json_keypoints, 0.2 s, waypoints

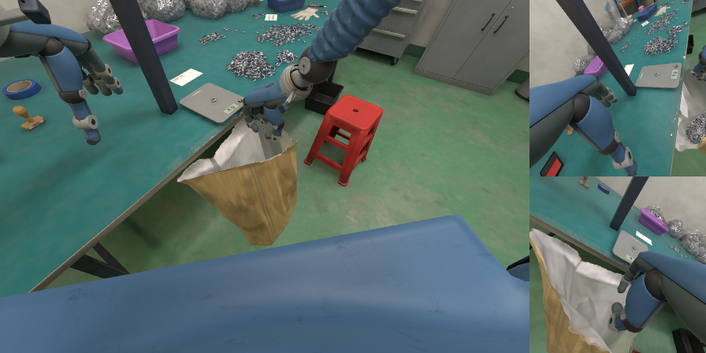R 652 -109 734, 0 0 -100, 77 64 0, 15, tips 30 46 176, 31 104 179, 11 70 120, -19 65 106. L 583 289 942, 0 0 -100, -100 0 0, 154, tips 26 17 196, 37 -167 198, 7 -168 200, -22 -169 194. Camera 91 -13 1256, 58 -11 -81, -18 -98 0
{"right": {"points": [652.2, -108.8, 853.7, 638.3, -119.9, 733.7, 665.1, -97.7, 733.6], "thumb": [29.7, 46.2, 175.9], "index": [31.5, 104.2, 178.8], "middle": [11.0, 69.7, 119.5], "ring": [-18.8, 64.7, 106.1]}, "left": {"points": [582.8, 288.6, 1062.3, 495.7, 288.5, 942.5, 669.3, 288.7, 942.1], "thumb": [26.4, 17.3, 196.4], "index": [37.1, -167.1, 198.5], "middle": [7.0, -167.7, 199.6], "ring": [-22.1, -168.6, 193.7]}}

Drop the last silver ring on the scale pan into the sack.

{"right": {"points": [658.8, -103.8, 886.7, 645.2, -114.1, 766.7, 671.5, -92.3, 766.7], "thumb": [29.8, 46.3, 175.9], "index": [31.7, 104.1, 178.7], "middle": [11.0, 69.7, 119.7], "ring": [-18.8, 64.7, 105.7]}, "left": {"points": [583.1, 288.3, 1062.2, 496.0, 288.2, 942.5, 669.6, 288.3, 942.0]}}
